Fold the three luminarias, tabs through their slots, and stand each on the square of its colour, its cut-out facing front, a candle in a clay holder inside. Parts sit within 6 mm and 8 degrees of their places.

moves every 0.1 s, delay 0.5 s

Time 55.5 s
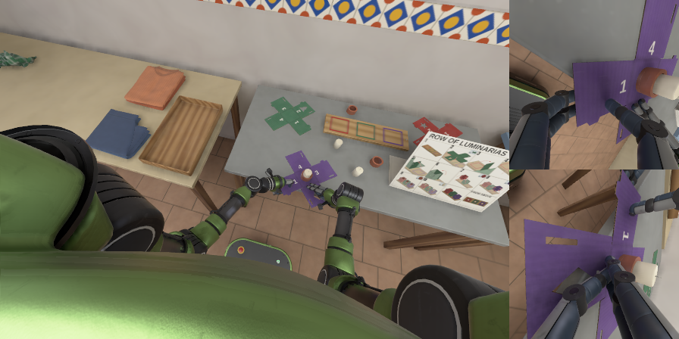C563 R574722332456570557457428555000t500520641i512524658m488525658e557650233 L539718335548586516582450527029t500522645i512477646m488477646e447650258

Rt500514488i500473495m500497500 L519476509495497514500t500497499i500505499m500504499
Ri500472494m500496500 L521478510495497514500t500494499i500507499m500506499
Rt500513489i500470492m500495500 L523480511494497515500t500492498i500509498m500508498
L525483512494497514500t500491497i500508497
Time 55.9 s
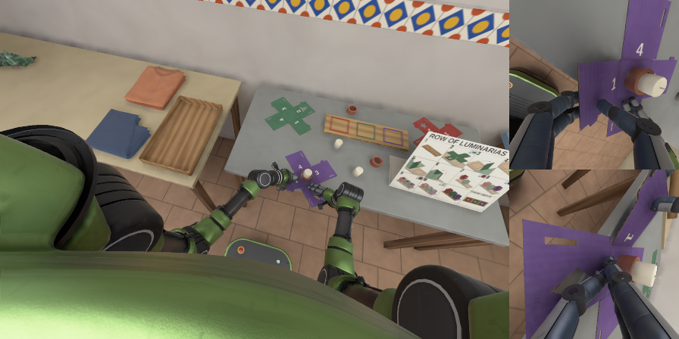C563 R574721332456570557457428555000t500519641i512523658m488524658e557650233 L542708337534593512588464531001t500507639i512489643m488489643e450650261

Ri500471492 L526485512494498514500i500508497
Ri500469490m500497500 L523488511495498512500t500495499i500505498m500505499
Rt500512491i500468490m500495500 L519491509497499509500t500499501i500502500m500502500
Ri500466489 L511494506498499505500t500501501i500501500m500501500
